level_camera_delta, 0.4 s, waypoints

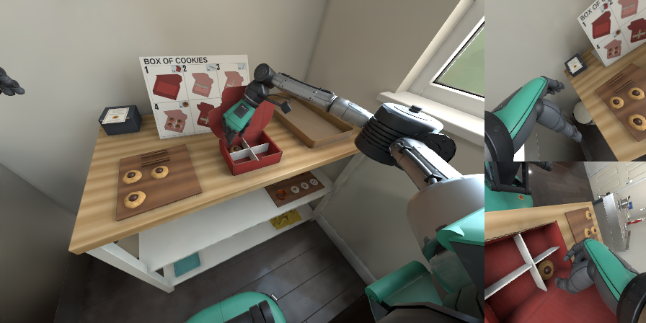R -7 355 474, -14 94 30, -66 14 -74, 24, tips 15 19 124, 15 74 125, 7 43 73, -10 40 65, -22 40 58. L -425 145 271, 0 100 1, 34 1 -94, 96, tips 15 12 123, 21 -106 124, 4 -106 125, -13 -107 122, -28 -104 102. Base. Camera 429, 4 71 71, 100 -5 0

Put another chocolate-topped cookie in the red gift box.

R497497496499503500504t500496500i500505500m500500500r500500501l500499501 L500500500499500500500 B500499499
